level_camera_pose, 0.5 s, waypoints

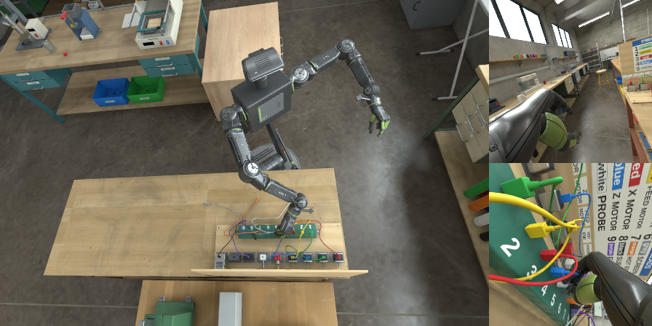R -32 1419 282, -67 74 -7, -2 -11 -99, 0, tips 8 41 123, 24 51 125, 5 55 127, -10 43 56, -22 42 51. L 508 1259 748, -16 78 -60, -47 48 74, 21, tips 15 -21 124, 15 -72 125, 6 -43 74, -10 -40 66, -21 -39 60. Base. Camera 1492, -13 89 44, 99 15 0
R492855320433574493498489401000t500500500i500500500m500500500r500500500l500500500 L627815437484578440453548574021t500500500i500500500m500500500r500500500l500500500 B500500500

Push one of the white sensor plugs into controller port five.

R491853320433574494499491400000t509516495i497493498m500489495 L627815436484578440453548575021
